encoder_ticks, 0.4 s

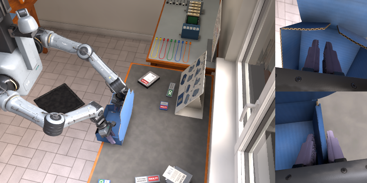R joints 82 21 -111 84 -61 -38 -30, 598 -156 792, 51 -20 -84, -4 -98 21, 25. L joints 88 -7 -127 38 -73 36 44, 572 71 826, -21 1 -98, 98 -4 -21, 13. Torso joints 383. Base. Camera 910 -1064 2310, -11 66 -74, 99 17 0
2976,2290,782,3001,1354,1615,1709,25,3052,1974,599,2483,1212,2458,2551,13,383,0,0,2048

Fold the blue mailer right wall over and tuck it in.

2977,2291,783,3006,1352,1612,1711,10,3052,1975,600,2485,1212,2457,2551,13,383,0,0,2048
